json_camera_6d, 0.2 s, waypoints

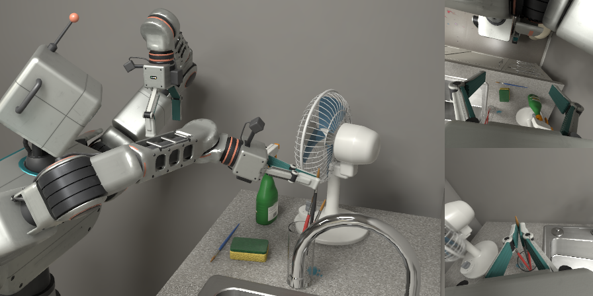R 199 72 1246, 93 34 12, -2 37 -93, 5. L -153 -52 1476, 0 94 35, 35 -33 88, 144. Camera 1689, -1 -94 -35
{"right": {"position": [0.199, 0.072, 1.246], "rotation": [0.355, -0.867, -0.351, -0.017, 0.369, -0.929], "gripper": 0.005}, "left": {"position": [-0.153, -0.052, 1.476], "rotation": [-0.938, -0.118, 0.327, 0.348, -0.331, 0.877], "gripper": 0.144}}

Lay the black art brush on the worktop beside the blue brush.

{"right": {"position": [0.195, 0.027, 1.228], "rotation": [0.332, -0.875, -0.351, -0.016, 0.367, -0.930], "gripper": 0.000}, "left": {"position": [-0.153, -0.052, 1.476], "rotation": [-0.938, -0.118, 0.327, 0.348, -0.331, 0.877], "gripper": 0.144}}
